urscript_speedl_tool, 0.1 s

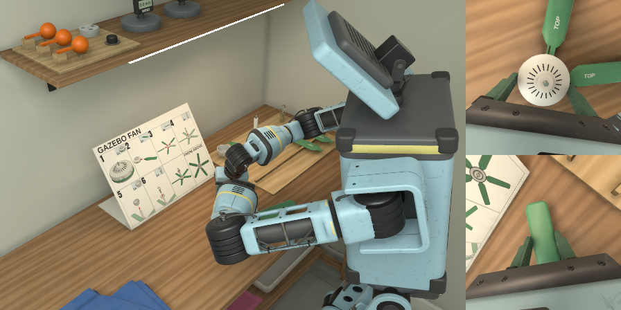R -23 1066 1324, -22 92 31, 97 17 20, 44. L 15 1062 1134, -6 94 33, 98 -1 21, 97. Base. Camera 1098, 0 57 82, 100 0 0

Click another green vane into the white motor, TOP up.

speedl(in_tool([0.039, 0.008, 0.016, 0.00, 0.00, 0.00]), a=5) # right
rq_move(176) # right
speedl(in_tool([0.000, 0.000, 0.000, 0.00, 0.00, 0.00]), a=5) # left
rq_move(52) # left
set_base([0.000, 0.000, 0.00])
